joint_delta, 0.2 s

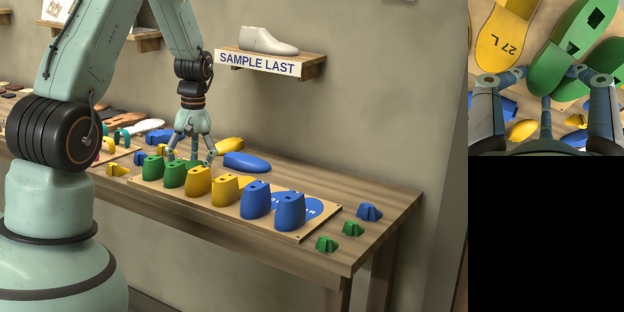R joints -9 22 111 -3 38 -81, 419 72 36, -2 -1 -100, -5 100 -1, 64, tips 0 -41 147, 35 20 146, -33 19 146. Torso joints 205. Base. Camera -596 -747 552, 77 53 -35, 57 -82 3

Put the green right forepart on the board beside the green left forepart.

R501510503499487500485t500510498i498494499m505492498 B500500500
